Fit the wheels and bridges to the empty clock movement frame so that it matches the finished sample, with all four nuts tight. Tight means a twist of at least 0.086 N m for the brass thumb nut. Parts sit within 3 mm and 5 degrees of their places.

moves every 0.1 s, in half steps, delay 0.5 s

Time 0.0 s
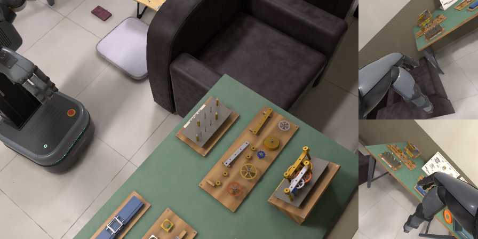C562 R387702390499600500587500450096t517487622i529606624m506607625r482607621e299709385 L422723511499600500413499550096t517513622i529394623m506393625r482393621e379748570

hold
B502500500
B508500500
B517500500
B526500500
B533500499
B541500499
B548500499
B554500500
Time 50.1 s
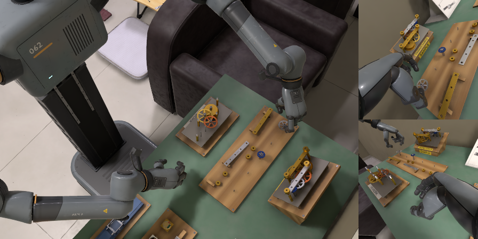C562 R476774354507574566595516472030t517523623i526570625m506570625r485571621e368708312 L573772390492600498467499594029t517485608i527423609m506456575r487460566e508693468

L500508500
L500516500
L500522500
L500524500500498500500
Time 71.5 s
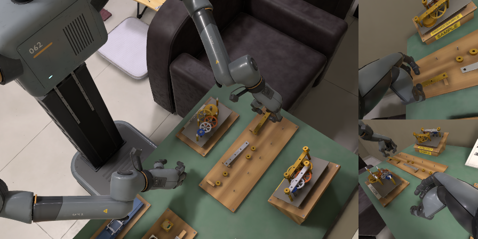C562 R476774354507574566595516472030t517523623i526570625m506570625r485571621e368708312 L559778399499600500411499545012t517474608i526434609m506456575r487460567e493704486

L498516501
L498522501
L498524501
L500518500
L501512502
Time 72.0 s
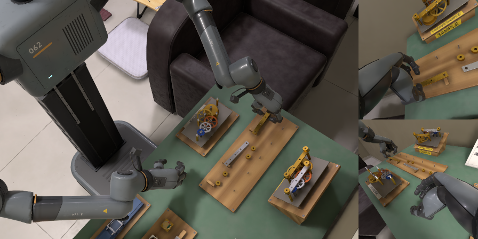C562 R476774354507574566595516472030t517523623i526570625m506570625r485571621e368708312 L559779399500600500411500545012t517474608i526434609m506456575r487460567e493705485

L500506500
hold
hold
Lt500497500i500503500
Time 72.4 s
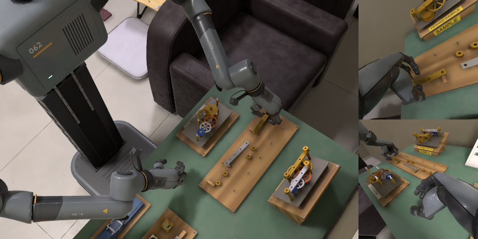C562 R476774354507574566595516472030t517523623i526570625m506570625r485571621e368708312 L559784399500600500411500545012t517474608i526434609m506456575r487460567e492707483

Lt500495500i500505500
Li500505500
L500500500i500505500
Li500505500
Lt500499500i500505500
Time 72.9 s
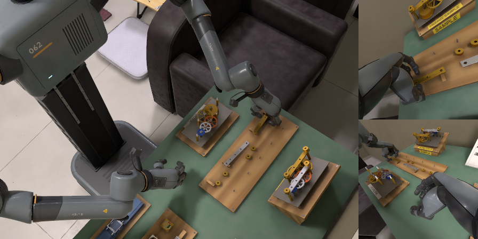C562 R476774354507574566595516472030t517523623i526570625m506570625r485571621e368708312 L559785399500600500411500545012t517474608i526434609m506456575r487460567e492708483

Lt500503500i500505500
Li500505500
Lt500498499i500502499m500500499r500500499
Lt500495498i500502497m500500497r500500498
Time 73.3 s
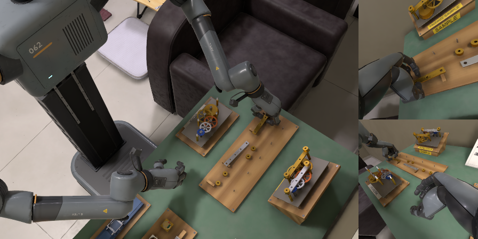C562 R476774354507574566595516472030t517523623i526570625m506570625r485571621e368708312 L559785399500600500411500545005t517469608i525440609m506456575r487460567e492708483

Lt501493498i500502498r500500497
Li500503498m500500497r500500497
Lt501495499i500505498m500500497r500500497
Lt501495498m500500497
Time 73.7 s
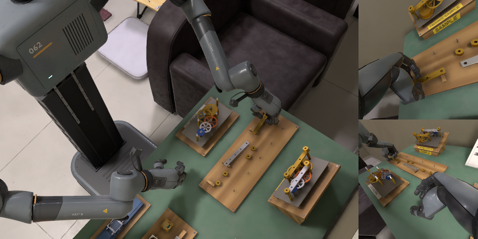C562 R476774354507574566595516472030t517523623i526570625m506570625r485571621e368708312 L559785399500600500411500545004t517471608i525446609m506456575r487460567e492708483

Lt501494498i500506497m500500497r500499498
Lt501493497i500507496r500499498
L500496500
L500492500t501491497i499508496m500500498r500499498
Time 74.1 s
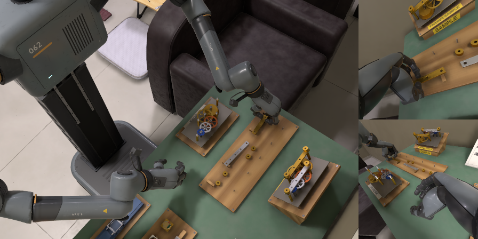C562 R476774354507574566595516472030t517523623i526570625m506570625r485571621e368708312 L559785399500600500411500545002t517469607i525444609m506456572r487460564e492708483

L500486500
L500482500t501490496i499509494m500500497r500499498
L500476500
L500472500t502488495i499511493m500499498r500500498
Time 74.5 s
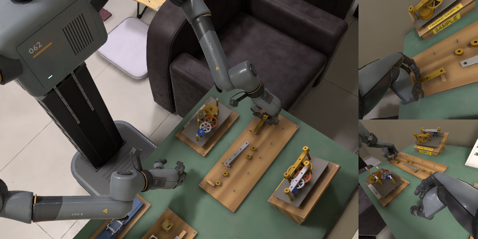C562 R476774354507574566595516472030t517523623i526570625m506570625r485571621e368708312 L559785399500600500411500545002t517469608i525445609m506456568r487459561e492708483

L500472500
L500476500
hold
L500496500
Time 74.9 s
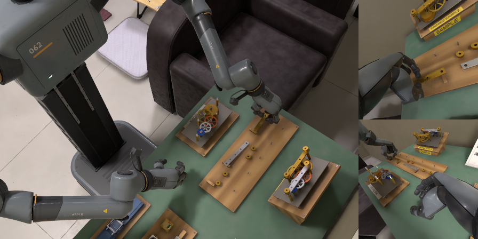C562 R476774354507574566595516472030t517523623i526570625m506570625r485571621e368708312 L559782399500600500411500545002t517469608i525445609m506456566r487458559e492707484

Lm500500499r500499499
hold
L500498500
L496496500500508500500
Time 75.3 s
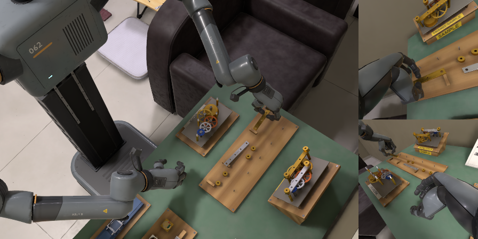C562 R476774354507574566595516472030t517523623i526570625m506570625r485571621e368708312 L559777399500600500411500545002t517468608i525445609m506455564r487458558e493704485

L491492501500518500500
L482486501500532500500e513462522
L476480502500546500500e521444527
L471478503500556500500e524432525
L469478502498560501500
L469476502499562503500
L469476502501562502500
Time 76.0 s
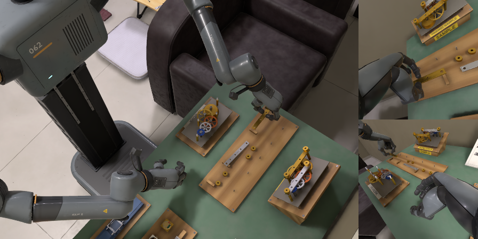C562 R476774354507574566595516472030t517523623i526570625m506570625r485571621e368708312 L558776399500600500414500551002t517468608i525445609m506455564r486457557e494703487

L470474501500562500500
L469476502499562503500
L469474502501562502500
L466474501501564502500
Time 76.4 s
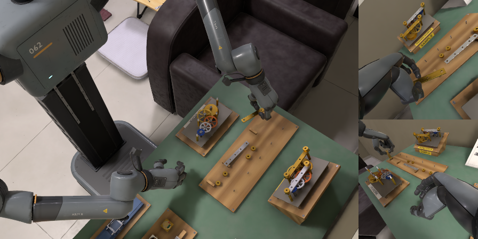C562 R476774354507574566595516472030t517523623i526570625m506570625r485571621e368708312 L552772400500600499440501580002t517468608i525445609m506455564r486457557e498689492

L465478500499564503500
L465480500499564503500
L463486501499564503500
L462490499501564502500
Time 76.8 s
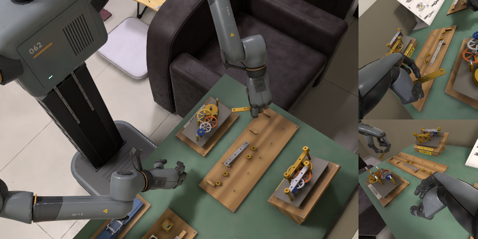C562 R476774354507574566595516472030t517523623i526570625m506570625r485571621e368708312 L546767400500600499481500598002t517468608i525445609m506455564r486457557e504674490

L461496500501564502500
L461498500501562502500
L462500502501562502500
L462500502503562501500
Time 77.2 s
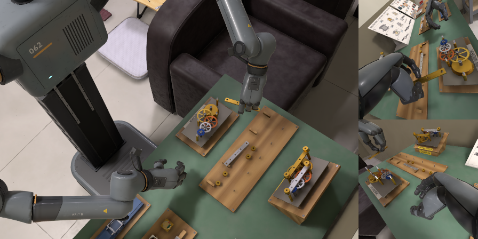C562 R476774354507574566595516472030t517523623i526570625m506570625r485571621e368708312 L539762401500600499527501596002t517468608i525445609m506455564r486457557e505673489

L460500503503562501500
L459500501501562502500
L461500500501562502500e513510462
L462502502503562501500
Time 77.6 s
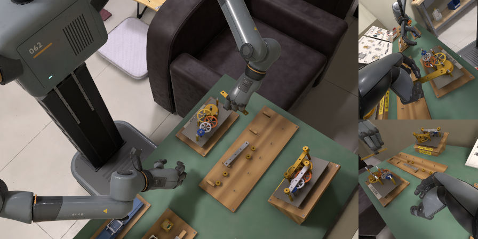C562 R476774354507574566595516472030t517523623i526570625m506570625r485571621e368708312 L531761401499600499567501574002t517468608i525445609m506455564r486457557e507678484

L460500503502562499500
L460500503500562500500
L461500500500562500500
L462502502502560499500
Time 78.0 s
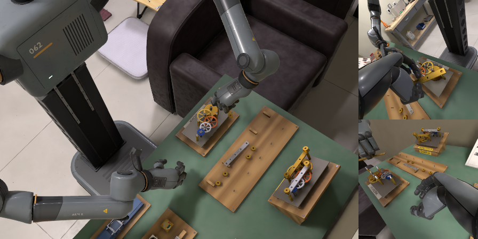C562 R476774354507574566595516472030t517523623i526570625m506570625r485571621e368708312 L522761401498600500593501536002t517468608i525445609m506455564r486457557e509681478

L467508503502550499500
L475516501503536501500
L486524499500520500500
L496526500500508500500t503488494i499511494
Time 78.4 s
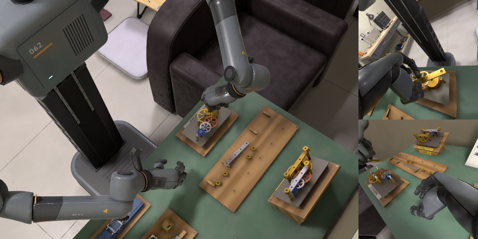C562 R476774354507574566595516472030t517523623i526570625m506570625r485571621e368708312 L514762402499600500599501490002t517468608i525445609m506455564r486457557e510683472

L498516501
L498506501
hold
hold
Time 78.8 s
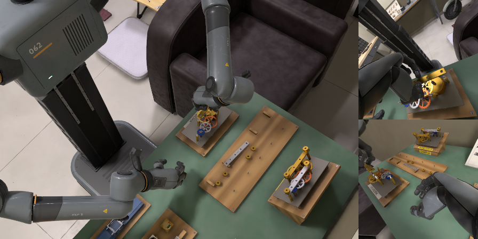C562 R476774354507574566595516472030t517523623i526570625m506570625r485571621e368708312 L507763402499600501589502454002t517468608i525445609m506455564r486457557e511686467

L500500500498500501500
L501504502497502502500
L501506502
L500506500
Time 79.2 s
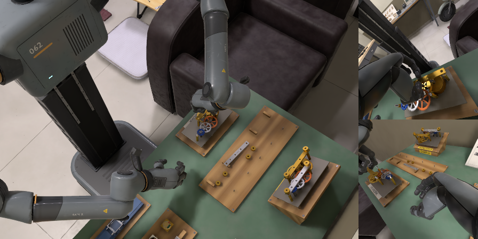C562 R476774354507574566595516472030t517523623i526570625m506570625r485571621e368708312 L506767402499600501587502451002t517468608i525445610m506455564r486457557e511688465

L499508498
L500508500
L500506500
hold
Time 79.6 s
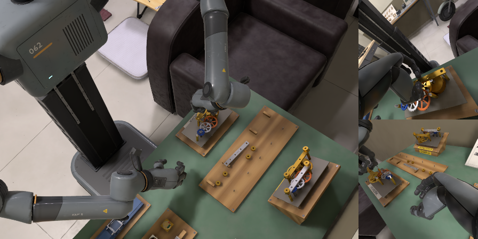C562 R476774354507574566595516472030t517523623i526570625m506570625r485571621e368708312 L506768402498600500587502450002t517468608i525445610m506455564r486457557e510688466

hold
hold
L500502500
L500504500
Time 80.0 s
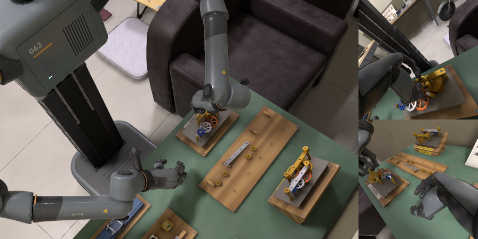C562 R476774354507574566595516472030t517523623i526570625m506570625r485571621e368708312 L506769402498600500587502450002t517468608i525445610m506455564r486457557e510689465

L500506500
L500504500t502490496i499508495
L500502500t501497499i500503499
Lt500501500i500499500
Lt500502500
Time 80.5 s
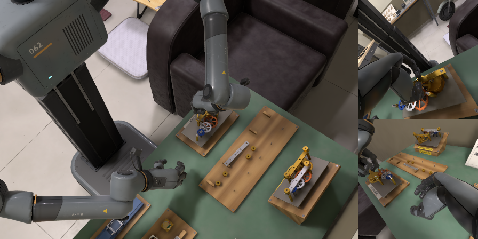C562 R476774354507574566595516472030t517523623i526570625m506570625r485571621e368708312 L506770402498600500587502450002t517468608i525445610m506455564r486457557e510689465

Lt500503500i500497500
Lt500505500i501493500m500501503r500501502
Lt500503499i501492499m500501507r500502506
Lt500500499i500495499m500502507r500503507
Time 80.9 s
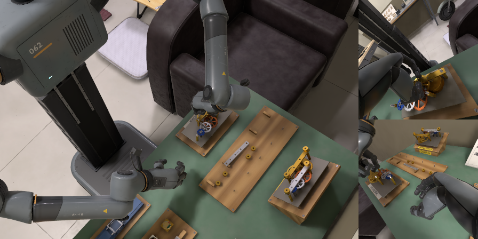C562 R476774354507574566595516472030t517523623i526570625m506570625r485571621e368708312 L506771402498600500587502450002t517468609i525445610m506455564r486457557e510690465

Lm500500507r500502506
Lt500498500m500500505r500500504
Lr500500503
hold
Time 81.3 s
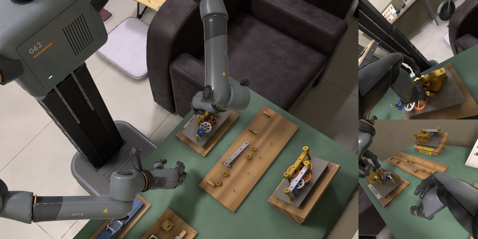C562 R476774354507574566595516472030t517523623i526570625m506570625r485571621e368708312 L506771402498600500587502450008t517472608i525440610m506456565r487458558e510690465

hold
L500492500e504490500
L500480500
L500466500
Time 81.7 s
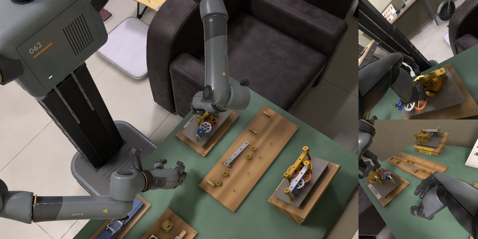C562 R476774354507574566595516472030t517523623i526570625m506570625r485571621e368708312 L506771402498600500587502450008t517471608i525437609m506456574r487460565e510690465

L498456501
L500462500
L500474500
L500488500
hold
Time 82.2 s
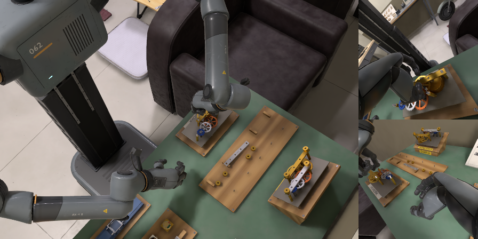C562 R476774354507574566595516472030t517523623i526570625m506570625r485571621e368708312 L506769402498600500587501450008t517471608i525437609m506456574r487460566e511688465

hold
hold
Lt500503504i500496506m500500505
Lt499514512i501482514m500497521
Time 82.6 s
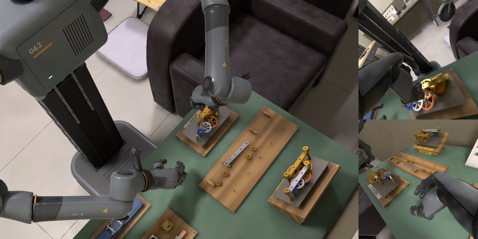C562 R476774354507574566595516472030t517523623i526570625m506570625r485571621e368708312 L506761402498600500587501450008t517471608i525437609m506456574r487460566e511685467

Lt500526515i503467514m500476541
Lt501532511i503467508m500445543
Lt501528503i502476500m500446528
Li501489498m500461508
Lt500508498m500482500
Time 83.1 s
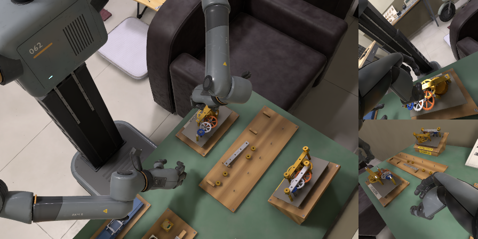C562 R476774354507574566595516472030t517523623i526570625m506570625r485571621e368708312 L506761402498600500587502450009t517471609i525436611m506457575r487460566e511684467

hold
hold
Lt500501500
hold
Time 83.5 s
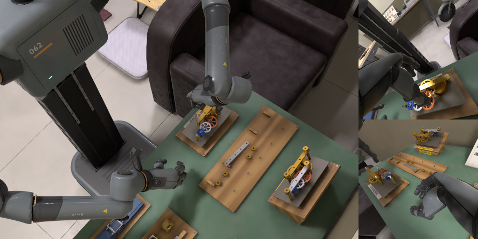C562 R476774354507574566595516472030t517523623i526570625m506570625r485571621e368708312 L506761402498600500587502450084t517505624i529397625m506411625r487460566e511684467

Lt500498501i500501500
L501498497500494500500t500489502i499506501m500506500
L504498495501486502500i499511501m500512500
L510498489501472502500t500490501i499510500
L517500481500456500500t500490500i499507499m500511500
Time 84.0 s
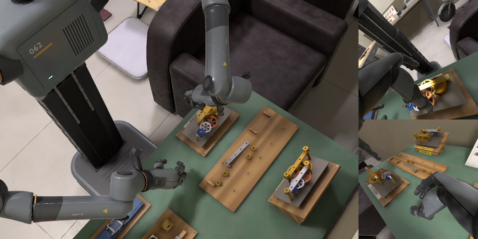C562 R476774354507574566595516472030t517523623i526570625m506570625r485571621e368708312 L506761402498600500587502450096t517513622i529394624m506393625r487460566e511684467

L521498476500444500500t500490500i499507499m500511500
L524498474498436501500t500490500i499510500m500512500
L526496473498432501500t500489500i499510500m500512500e496492521
L526496473500432500500t500490500i499511500m500512500e495490524
